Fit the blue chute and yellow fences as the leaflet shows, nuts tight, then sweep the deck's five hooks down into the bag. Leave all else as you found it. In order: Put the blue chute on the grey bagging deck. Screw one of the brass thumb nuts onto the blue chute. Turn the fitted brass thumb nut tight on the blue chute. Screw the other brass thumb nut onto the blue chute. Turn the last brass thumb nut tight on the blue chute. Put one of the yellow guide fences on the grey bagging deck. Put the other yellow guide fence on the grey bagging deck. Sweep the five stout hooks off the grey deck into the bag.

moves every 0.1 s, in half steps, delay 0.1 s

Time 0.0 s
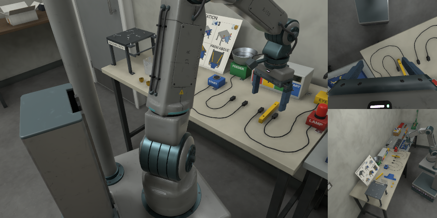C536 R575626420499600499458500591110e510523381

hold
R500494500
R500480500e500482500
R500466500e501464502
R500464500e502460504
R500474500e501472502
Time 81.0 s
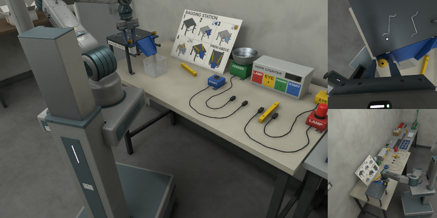C536 R443628581500600500576499565035e374548529

R503498500498388499500
R500500500500388497500
R500500500501388498500e540452475
R501498498500388500500
R500500500498388499500e545460479
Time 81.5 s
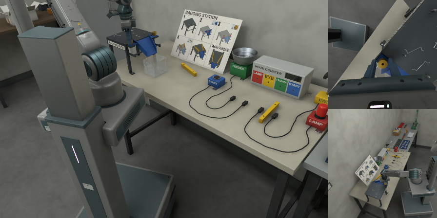C536 R443627581500600501492499600035e382538524

R499500502500388497500
R500498500501388498500e547464480
R500498500500388500500
R502500501498388499500
R502500501498388499500e545476486
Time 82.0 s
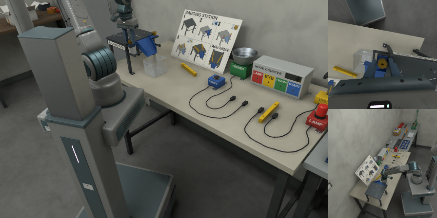C536 R443627581500600501410500543035e395528519

R500498500501388498500
R500500500501388498500e541480485
R501500498498388499500
R500500500498388499500
R500498500501388498500e533488489
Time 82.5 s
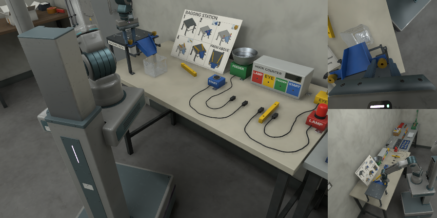C536 R443628581500600500424500435035e410521515

R501498498501388498500
R498500499498388499500
R500500500498388499500
R500500500501388498500e522496494
R500500500501388498500
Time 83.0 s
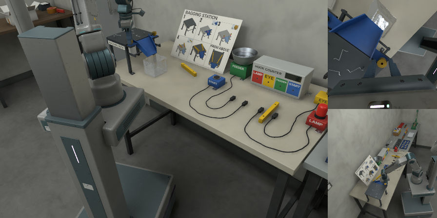C536 R443627581500600500507500400035e416519513

R500500500500396500500
R502498501500434500500
hold
hold
R500502500500500500500
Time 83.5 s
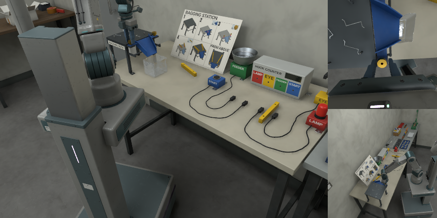C536 R443627581500600501571500429035e420518512

hold
hold
R498500499500548500465
R500500500500594500500e476504505
R500500500499610502500
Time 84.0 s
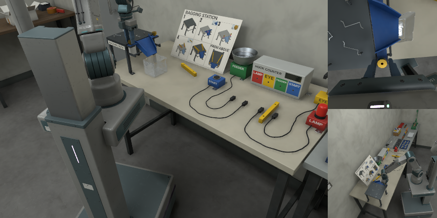C536 R443627581500600501561500421025e420519512

R501500498500612503500
R501500498500612503500e471506506
R501500498502612501500
R501500498502614501500
R501500498500614503500e467510508
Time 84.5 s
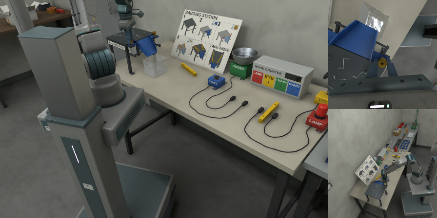C536 R443627581500600500463500407024e412520514

R500500497500612503500
R500500497500612500500
R500500497499612502500e457518511
R500500497500612503500
R500500497500612503500e452524515
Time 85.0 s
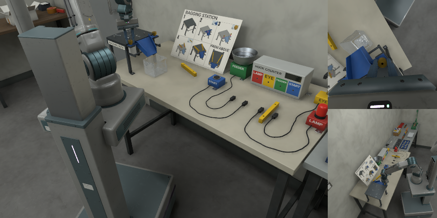C536 R443627581500600500401500485024e402524516

R500500497500612503500
R500502497499614502500
R500502497500614503500e450536521
R500502497500612503500
R498502496500612503500e451542524
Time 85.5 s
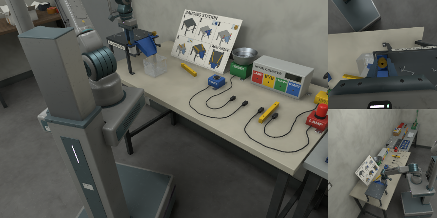C536 R443627581501600501438500578024e390532521

R498502496500612503500
R498502496500612503500
R500502497500612503500e461550523
R500502497500612503500
R498502499502612501500
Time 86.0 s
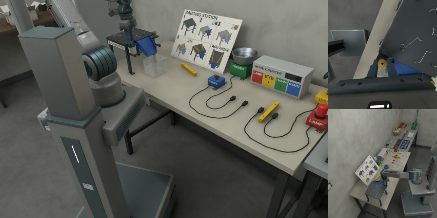C536 R443627581501600500536500593024e378544527

R498502499502614501500e468552524
R498502499502614501500
R498502499502598501510
R498502499502520501500e495512504
R500502497500436500500
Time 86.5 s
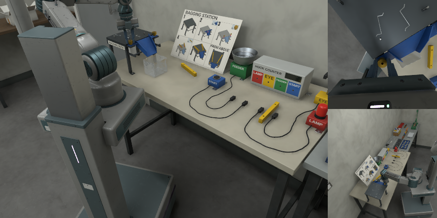C536 R443627581500600500598500519026e370556533

R501500498500394500500
R503498500500388500500e528450478
R502500501500388497500
R500500500500388497500
R500498500500388500500e538452478
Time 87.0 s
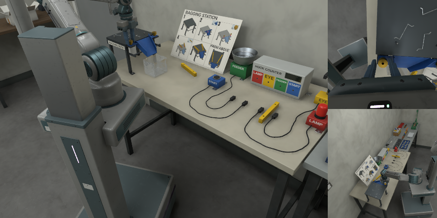C536 R443628581500600500552499585034e376546528

R501498498500388500500
R500500500500388497500
R500500500500388497500e544458480
R500500500500388500500
R502500501500388500500e549464481
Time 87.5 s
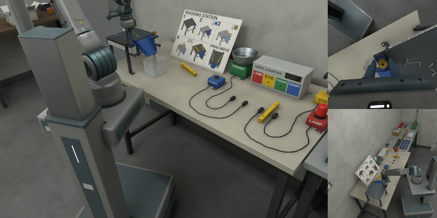C536 R443628581501600501443500582034e390531521

R500498500498388499500
R500498500500388497500
R500498500501388498500e545474483
R501500498500388500500
R500500500498388499500
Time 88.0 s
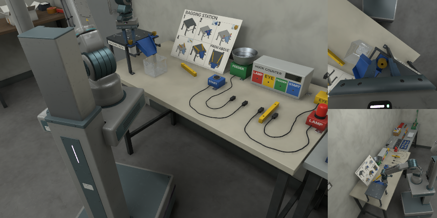C536 R443628581500600501400500503034e400525517

R502500501500388497500e538484488
R500498500501388498500
R498500499500388500500
R500500500500388500500e530492492
R502500501500388497500
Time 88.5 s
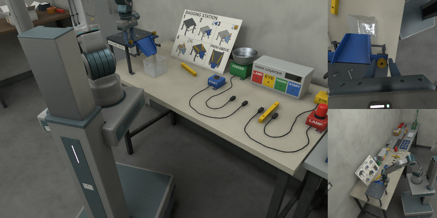C536 R443628581500600500448500415034e411520514

R500498500500388497500
R500498500501388498500
R501500498500388500500e521494495
R500500500498404499466
R499500502500480500500
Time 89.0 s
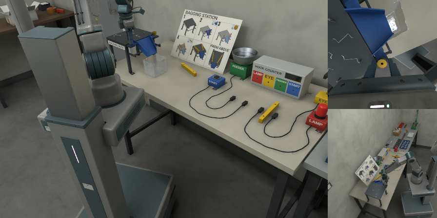C536 R443628581500600500547500412034e418519512

R500500500502564501500
R500500500502604501500
R501500498500612503500e471506506
R501500498500614503500
R501500498502614501500
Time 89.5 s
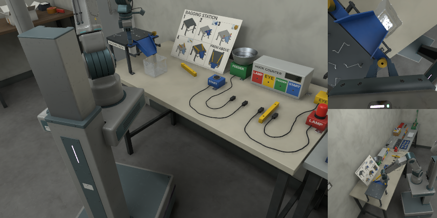C536 R443628581500600500504500400026e415519513

R501502498502612501500
R501502498502612501500e464512508
R500502497499612502500
R500502497499614502500
R500502497499614502500e456518513
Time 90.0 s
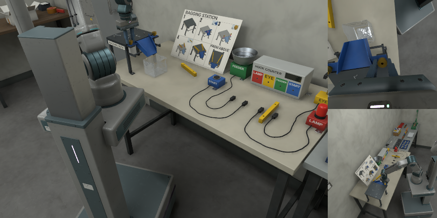C536 R443628581500600501411501455026e405523516

R500502497500612503500
R500502497500612503500e451526516
R500502497500612503500
R500502497499612502500
R500502497499612502500e449536522
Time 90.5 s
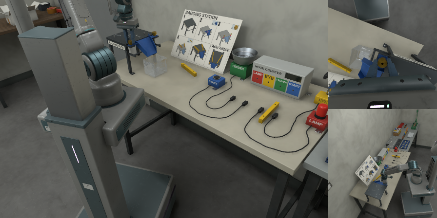C536 R443627581501600501411500546026e395528519

R500502497500612503500
R498502496500614503500e451544524
R498502496500614503500
R500502497500612503500
R500502497500612503500e460550525
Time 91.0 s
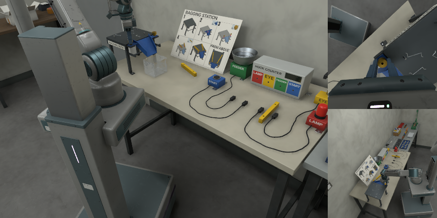C536 R443627581501600500506500600026e380541526

R500502497502612501500
R500502497500612500500
R498502499500612500500e468554524
R498502499502614501500
R498502499502606501500e476550520
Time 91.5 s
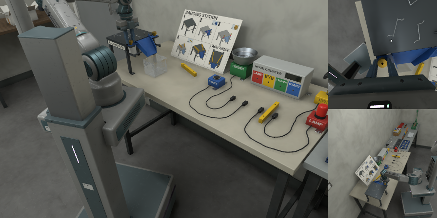C536 R443627581500600500584499555026e373552531

R498502499500566500500
R500502497499524502500
hold
hold
R500502497500452500510
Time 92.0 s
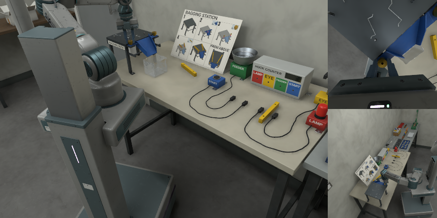C536 R443627581500600501600500507026e369558533

R498502499498406499508e518462486
R500502500498388499500
R500500500500388500500
R501500498500388500500e533450479
R501500498498388499500
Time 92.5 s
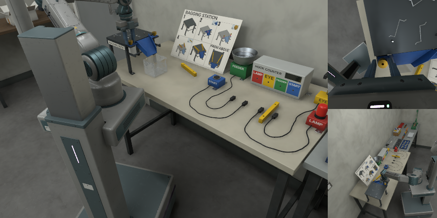C536 R443628581500600501569499573034e374548529

R500500500498386499500
R500498500500386500500e541454478
R502498501501388498500
R499500502501388498500
R500500500500388500500e547460480
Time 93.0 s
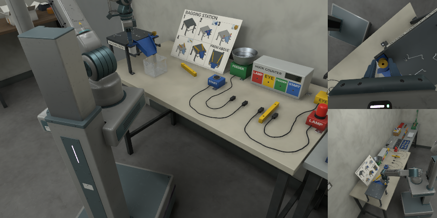C536 R443628581500600501461500592034e387533522

R501498498498388499500
R500500500500388497500
R500500500501388498500e547472483
R503498500500390500500
R500498500498388499500
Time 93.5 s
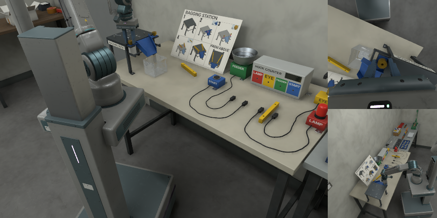C536 R443628581500600501403500523034e398526518

R500498500500388497500e539480487
R500500500501388498500
R500500500500388500500
R501500498498388499500e533490492
R500500500501388498500
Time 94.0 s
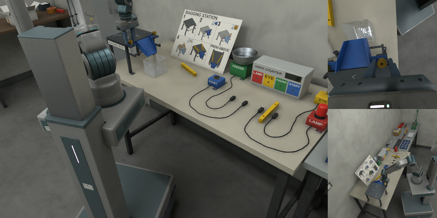C536 R443628581500600500431500427034e409521515

R499500502501388498500
R503500500500388497500e525494493
R500498500500388497500
R498500499500388500500
R500500500500404500466
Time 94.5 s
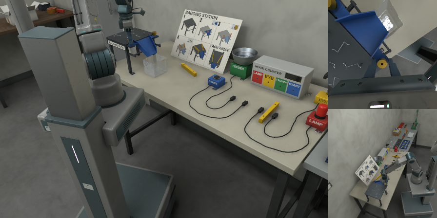C536 R443628581501600500528500404034e417519513

R502500501500482500500e500500500
R500500500500564500500
R500500500500604500500
R501500498500614503500e472506507
R501500498500614503500
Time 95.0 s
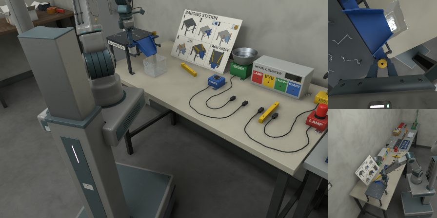C536 R443628581501600500525500403024e417519513

R501500498500612503500
R501500498500612503500e468510506
R500500497500614503500
R500500497500614500500
R500500497500612500500e459514512
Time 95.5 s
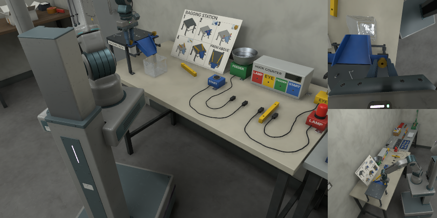C536 R443628581500600501421500438024e407522515

R500500497500612503500
R500500497500612503500e454522516
R500500497500612503500
R500500497499612502500
R500500497499614502500e450534521
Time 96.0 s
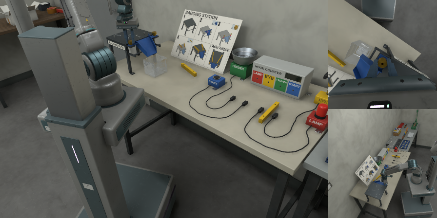C536 R443628581501600501404500526024e397527518

R500502497500614503500
R500502497500612503500e449540522
R500502497500612503500
R500502497500612503500
R500502497500612503500e456548523
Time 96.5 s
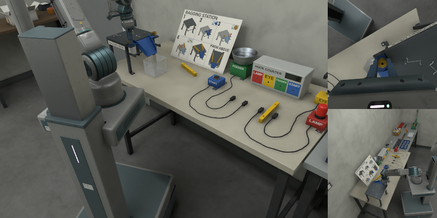C536 R443628581501600500485500599024e382538525

R500502497500614503500
R500502497502610501500
R500500500500462500500e512484494
hold
hold
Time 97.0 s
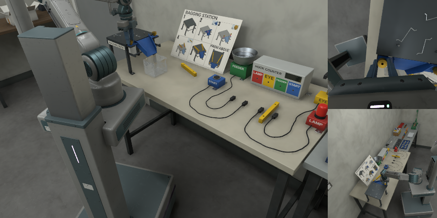C536 R443628581501600500539499592025e377544527

hold
hold
R501498498500508500500
R501500498500522500500
R501500498500532500500
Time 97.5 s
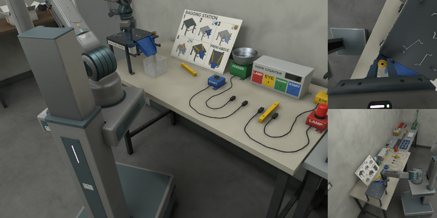C536 R443628581500600500522500598024e379542527

R500500500500496500500
hold
hold
hold
hold
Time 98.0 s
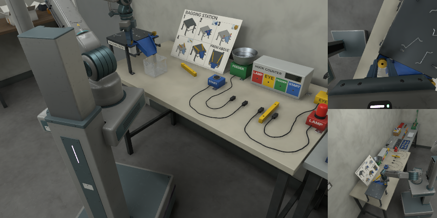C536 R443628581500600500526500597024e379542527

R501500498500496500512
hold
hold
hold
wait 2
R500476500
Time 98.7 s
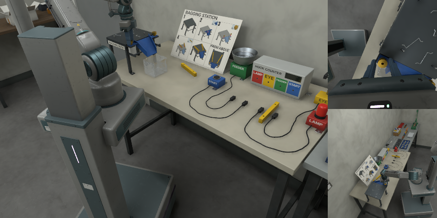C536 R443628581500600500524500597036e379542527

R499456502500498500497
R498454503500486500500e505484484
R494468508500468500497e508484486
R489484515500450500500e515482489
R485496517500438500496e521480491
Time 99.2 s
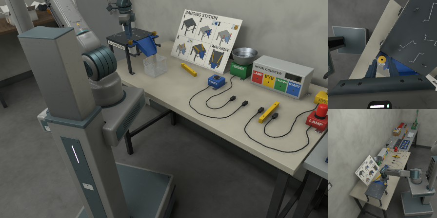C536 R442619582500600500513500599030e381538523

R486502519499432502500e524480495
R484502518499432502496e525482496
R486502519499432502500e524484498
R484502518500430500496e523486499
R484502518500430500500e523488499
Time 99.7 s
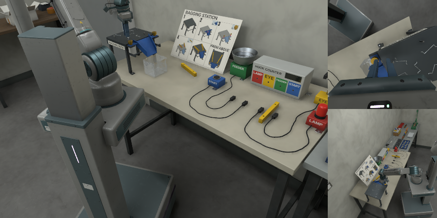C536 R438619587499600499448500585018e388533522

R484502518499430502495e522490501
R486502519499430502500e522492504
R486502519500430500497e519494504
R485504517500438500500e515496503
R488510513500448500500e511500508
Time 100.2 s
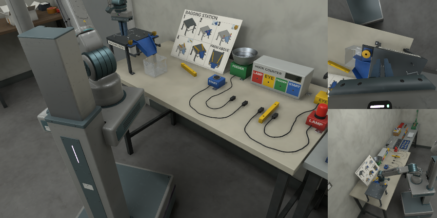C536 R434620592499600497409500541010e392531522

R494528508500468500500
R498544503500486500500
R499542502
R500530503
R503514512500500500500
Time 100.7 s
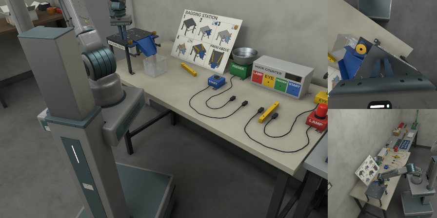C536 R432629594500600497401500516010e393533526

R505504524
R506504532
R505502534
R504504535
R503500530
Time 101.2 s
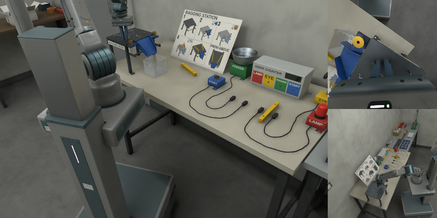C536 R433629599500600496401500516010e394536531

R503486517
R502468504e499494492
R500458493
R498462493
R501478498
